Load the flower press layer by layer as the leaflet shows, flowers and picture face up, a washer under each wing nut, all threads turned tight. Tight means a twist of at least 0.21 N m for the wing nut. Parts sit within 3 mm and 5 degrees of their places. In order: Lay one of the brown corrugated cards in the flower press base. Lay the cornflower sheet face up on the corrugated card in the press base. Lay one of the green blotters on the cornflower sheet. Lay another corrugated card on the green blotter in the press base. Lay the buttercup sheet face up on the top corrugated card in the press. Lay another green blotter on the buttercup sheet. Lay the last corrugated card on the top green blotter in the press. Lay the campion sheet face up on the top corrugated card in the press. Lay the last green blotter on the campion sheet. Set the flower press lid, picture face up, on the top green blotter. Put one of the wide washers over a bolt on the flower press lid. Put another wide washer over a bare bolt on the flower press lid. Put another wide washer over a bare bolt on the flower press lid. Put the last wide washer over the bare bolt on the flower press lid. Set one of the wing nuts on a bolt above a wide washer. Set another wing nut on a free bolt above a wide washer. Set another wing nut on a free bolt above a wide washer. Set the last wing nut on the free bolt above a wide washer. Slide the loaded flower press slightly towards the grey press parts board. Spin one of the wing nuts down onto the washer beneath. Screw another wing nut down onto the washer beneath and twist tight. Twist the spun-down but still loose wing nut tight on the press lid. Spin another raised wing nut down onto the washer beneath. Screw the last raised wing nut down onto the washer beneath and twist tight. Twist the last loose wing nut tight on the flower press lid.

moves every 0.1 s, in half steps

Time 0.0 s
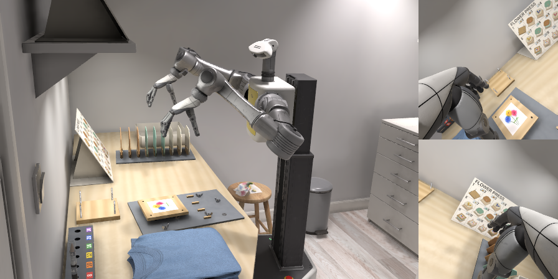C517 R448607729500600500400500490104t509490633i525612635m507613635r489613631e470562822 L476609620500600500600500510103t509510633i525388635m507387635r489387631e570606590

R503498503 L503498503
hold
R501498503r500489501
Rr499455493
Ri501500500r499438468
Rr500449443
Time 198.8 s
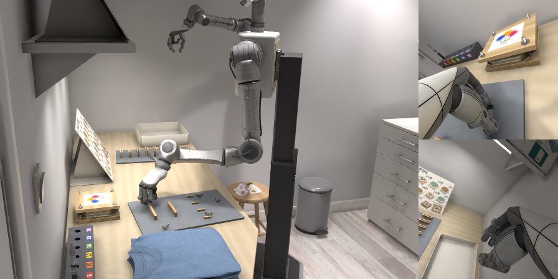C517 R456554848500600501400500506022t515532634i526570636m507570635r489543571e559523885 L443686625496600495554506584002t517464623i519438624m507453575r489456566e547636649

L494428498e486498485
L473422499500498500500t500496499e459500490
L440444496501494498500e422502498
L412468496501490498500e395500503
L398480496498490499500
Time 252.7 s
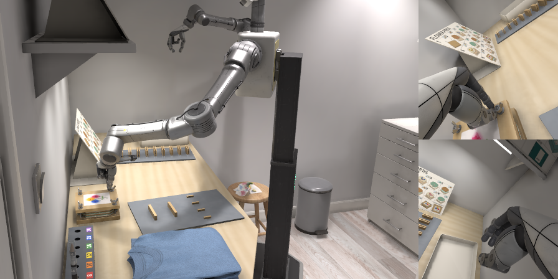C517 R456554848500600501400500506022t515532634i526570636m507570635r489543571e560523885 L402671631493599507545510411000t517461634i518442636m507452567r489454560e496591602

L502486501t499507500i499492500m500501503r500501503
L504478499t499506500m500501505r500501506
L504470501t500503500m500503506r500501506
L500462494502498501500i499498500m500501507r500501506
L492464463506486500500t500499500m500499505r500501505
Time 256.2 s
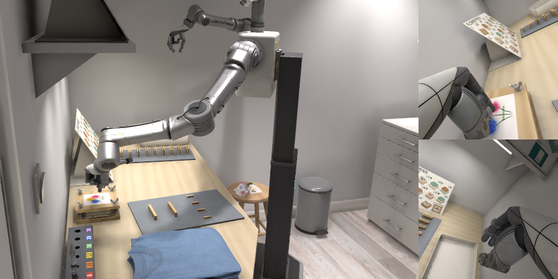C517 R455554848500600501400500506022t515532634i526570636m507570635r489543571e560523885 L398668613492598516565517426000t522452587i519450634m507453580r489456571e495590601

L502542501
L502532501
L502526501
L502522501
L506524500499500497500
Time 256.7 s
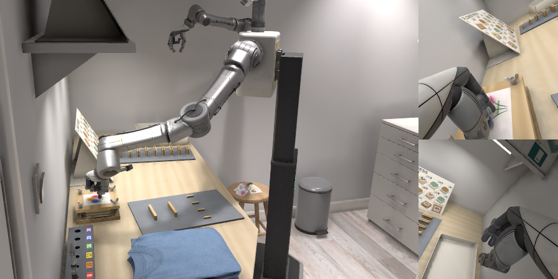C517 R457554849500600501400500506022t515532634i526570636m507570635r489543571e560523885 L397674614492598516565518426000t522452587i519450634m507453580r489456571e491593606

L511524500i499497501
L518524502
L527524503
L534524506i499497501
L537524509
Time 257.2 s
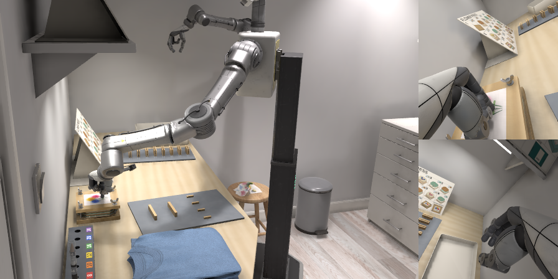C517 R456554848500600501400500506022t515532634i526570636m507570635r489543571e559523885 L401674614492598516565518426000t522452587i518446635m507453580r489456571e495594603

L537524509499500497500
L533524509i500502499
L529524508i500504499
L525524507i500503499
hold
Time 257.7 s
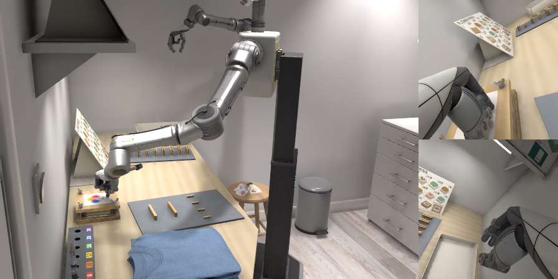C517 R456554848500600501400500506022t515532634i526570636m507570635r489543571e559523885 L406674616491598516565518426000t522452587i518444636m507453580r489456571e502594600

L513524500i500504499
Li500504499
hold
L509518499i501506498
L503488497
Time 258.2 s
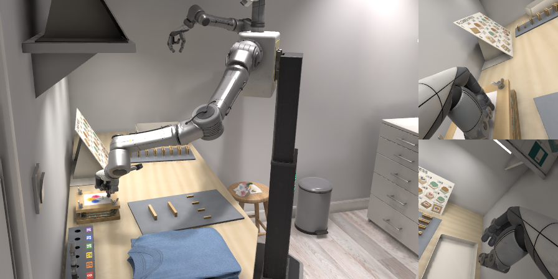C517 R456554848500600501400500506022t515532634i526570636m507570635r489543571e559523885 L406674616492598516565517426000t522452587i518448635m507453580r489456571e502594600

L496456494499498497500
L486440493498488499500e503460473
L486452497499478497500i500499500e507462475
L487470500499468496500
L485486499499460496500
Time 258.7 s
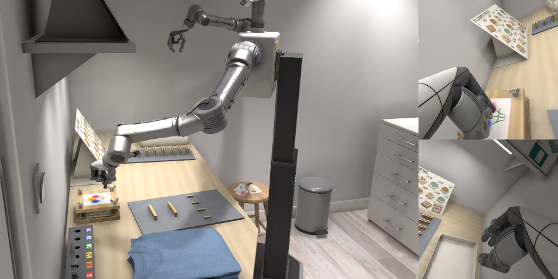C517 R456554848500600501400500506022t515532634i526570636m507570635r489543571e560523885 L403664615493599514576514437000t522453587i519452633m507453580r489456571e505585593

L484494497499456497500
L484498497499454497500
L485498499499452496500
L485500501499452497500
L483502500498452499500
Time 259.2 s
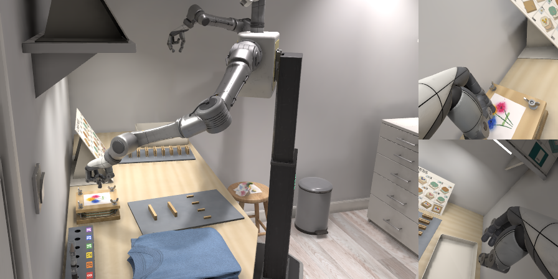C517 R456554848500600501400500506022t515532634i526570636m507570635r489543571e560523885 L398663614492599510596510475000t522453587i519452633m507453580r489456571e507584592

L482502498498452499500
L480502495500450500500
L480504495499450502500
L480506495499452504500
L480506495500452506500
